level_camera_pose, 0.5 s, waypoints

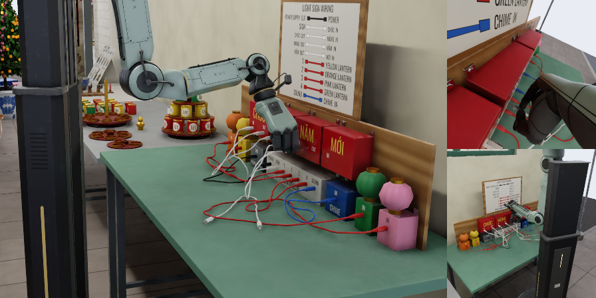R 191 419 1712, 15 96 24, 37 17 -91, 0, tips 23 43 129, 25 65 131, 8 55 75, -14 52 67. Base. Camera 546, 0 23 97, 100 -2 0
R548605678515596524537517409000t500500500i500500500m500500500r500500500 B500500500

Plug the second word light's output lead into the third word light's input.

R548604678515596524537517409000t502510495i502490494
